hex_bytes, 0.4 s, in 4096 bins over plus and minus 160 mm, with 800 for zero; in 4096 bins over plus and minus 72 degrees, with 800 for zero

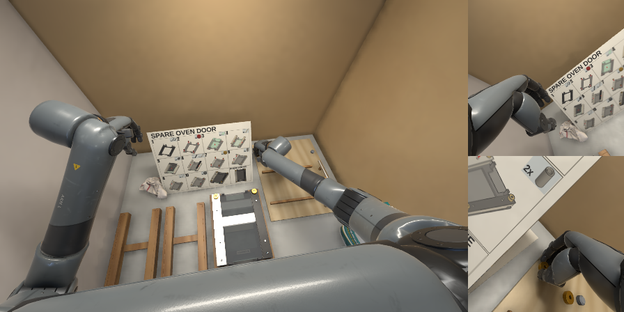R 131 762 529, 1 100 0, -39 0 92, 14, tips 17 31 124, 25 62 125, 6 62 125, -13 40 63. L -303 426 338, 0 100 0, 14 0 -99, 35, tips 17 -21 123, 26 -72 125, 6 -73 125, -13 -40 66. Base. Camera 759, 0 82 57, 100 0 0

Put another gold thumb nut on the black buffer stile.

8047DD47B7FD8007F2FFF80180F7FD8008008008007F27FC7FF80D7E0800800800800800800A35800800800800800800800800800800800800800800800
